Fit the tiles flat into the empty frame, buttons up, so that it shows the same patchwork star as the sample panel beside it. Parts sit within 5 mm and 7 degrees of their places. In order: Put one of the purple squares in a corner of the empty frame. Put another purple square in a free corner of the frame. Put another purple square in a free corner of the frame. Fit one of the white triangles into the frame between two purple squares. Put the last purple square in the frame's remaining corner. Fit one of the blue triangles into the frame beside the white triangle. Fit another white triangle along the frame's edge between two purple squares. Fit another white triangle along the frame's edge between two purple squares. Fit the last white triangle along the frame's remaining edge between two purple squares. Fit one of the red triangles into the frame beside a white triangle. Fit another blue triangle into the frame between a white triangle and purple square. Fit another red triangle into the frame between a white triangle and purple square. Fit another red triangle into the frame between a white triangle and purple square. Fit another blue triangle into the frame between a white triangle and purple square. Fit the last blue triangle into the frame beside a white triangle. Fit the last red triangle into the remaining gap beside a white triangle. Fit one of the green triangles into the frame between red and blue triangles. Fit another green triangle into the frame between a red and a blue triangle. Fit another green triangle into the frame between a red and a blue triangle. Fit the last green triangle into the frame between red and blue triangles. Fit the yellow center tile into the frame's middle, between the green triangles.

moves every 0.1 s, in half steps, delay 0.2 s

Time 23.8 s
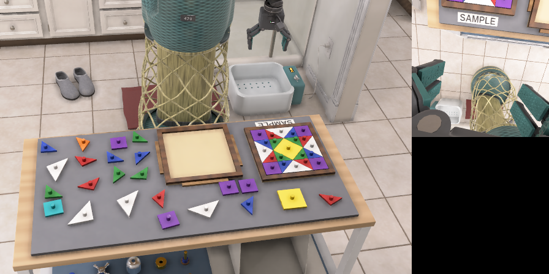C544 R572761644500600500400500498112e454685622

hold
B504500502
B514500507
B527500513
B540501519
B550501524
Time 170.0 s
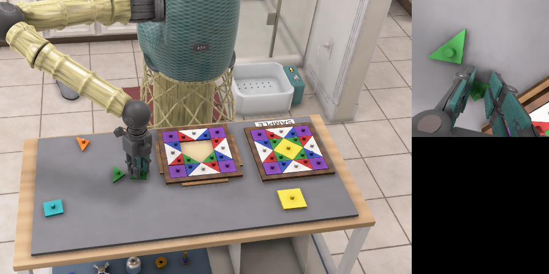C544 R465814537499600500571501570012e364713587

hold
hold
R502478500
R504456503500498500500
R511446508500484500500
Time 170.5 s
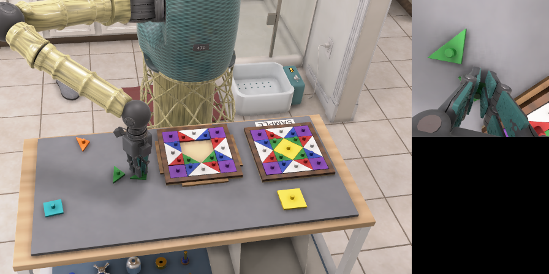C544 R465813537499600500571501570012e364713587

R522452514500470502500
R533466519500464502500
R541480524500464500500
R542492527500462500500
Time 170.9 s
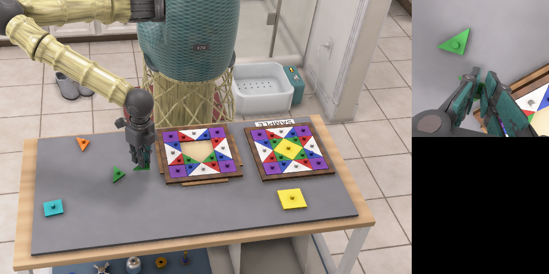C544 R470803540499600499558502582012e365708587

R542498527502462500500
R543500525502464500500e526498478
R543500525500464500500e523500479
R542500527500462500500
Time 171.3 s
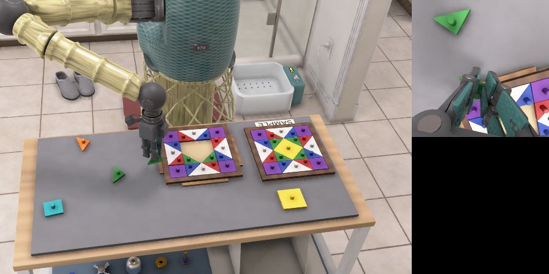C544 R479802545499600499533501594012e371706583

R542500527500462500500
R542500527500464500500
R543498525500464498500
R543498525500464498500
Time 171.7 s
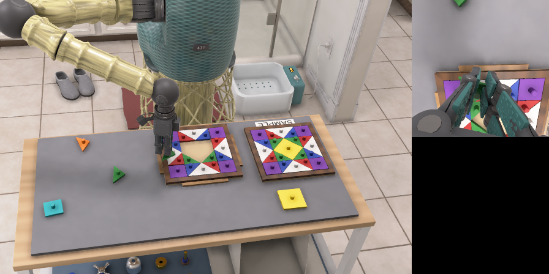C544 R487802551498600499506501600012e377705578

R540500526502464500500
R540500526502464500500
R542500527500464500500
R542500527500464500500
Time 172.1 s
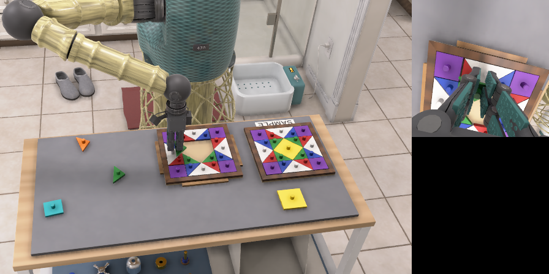C544 R496802557499600499479500598012e384704574

R543500525500462500500e534502477
R543500525500462500500
R543500525500464500500
R542500527502464500500
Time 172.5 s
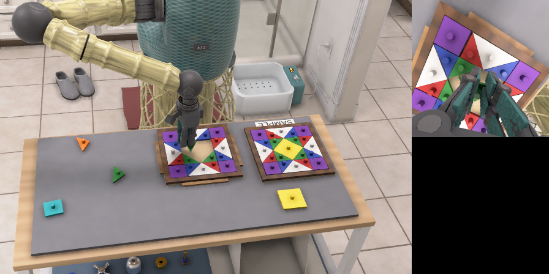C544 R506802562499600499452500588012e393703569

R542500527502464498500
R541502524500464498500
R537508524500464500500
R529516519500466500500
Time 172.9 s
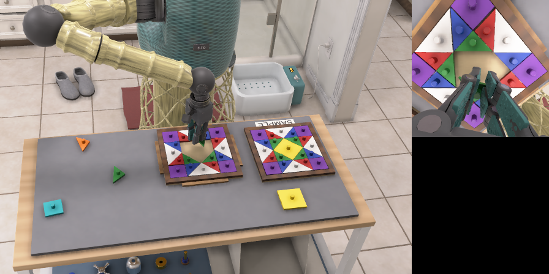C544 R514803568499600499431500572012e402702565

R522520514502470500500
R511514508502482498500
hold
hold
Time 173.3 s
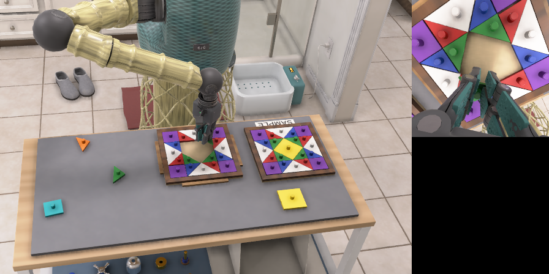C544 R519806571499600500417499556012e407704562

hold
R502512498498500502500
R500524498e505514493
R500528500e503518492
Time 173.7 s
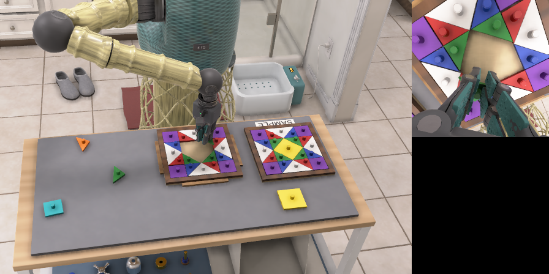C544 R519807571499600500417500556012e408704562

R500524500e501514494
R502514502e505510495
R504508503
hold
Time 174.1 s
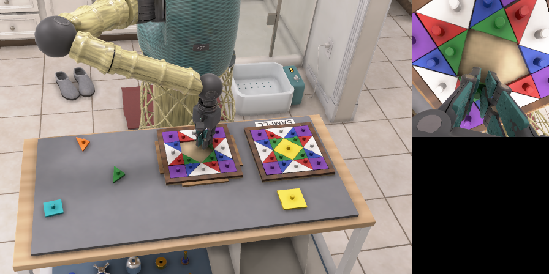C544 R519812571499600499417500556012e409708560

R502502502
hold
hold
hold
R500500500500500500510
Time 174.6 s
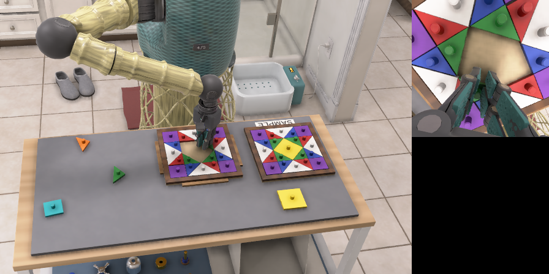C544 R520812571499600499417500556012e409708560

R500500500500500500507
hold
hold
R502488500
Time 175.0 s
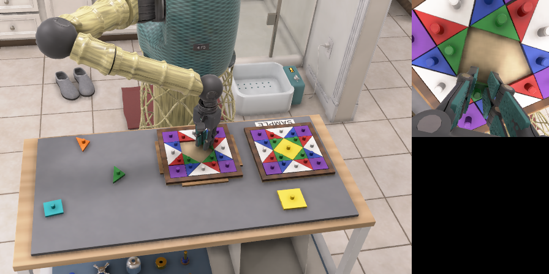C544 R520813571499600499417500556019e409708560

R500468500
R487458494500506500500
R462466482500518500500
R436480470500528500521
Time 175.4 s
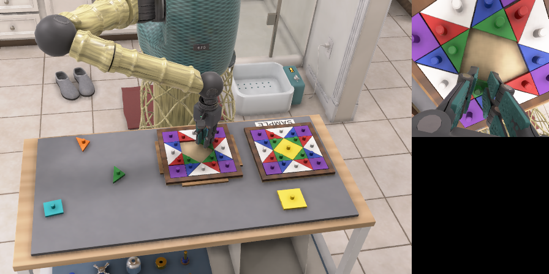C544 R519807570499600499418500557019e407705562

R415488459500532500500
R404494453500530500500e401514550
R402498451500530500500e403522552
R400500450500530500500
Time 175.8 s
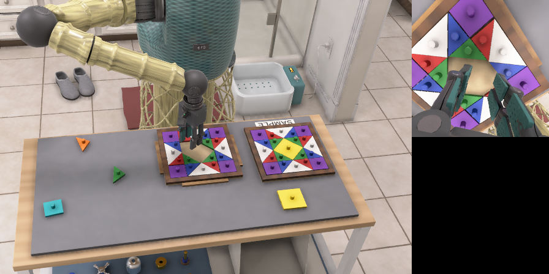C544 R502804562500600499432500574040e389705571

R402500453500530502500
R402500453500530502500
R402498453500530502500
R400500450500530502500e431526556
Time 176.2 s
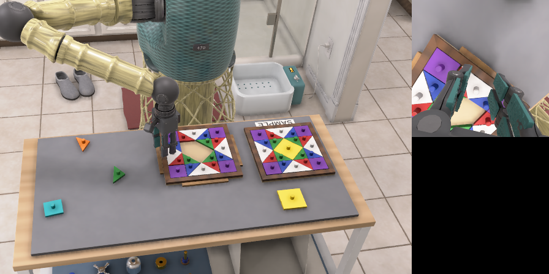C544 R481804552500600500450500587040e370710583

R402500453500530502500e437528555
R404502451500530502500
R408504453500530502500
R421510460498530500500
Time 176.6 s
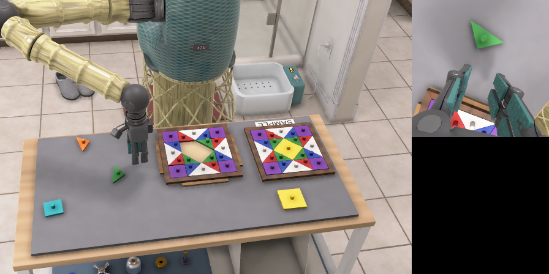C544 R459804541500600500471500596040e356715595

R438518470498526502500
R461516480500520502500
hold
R500500500
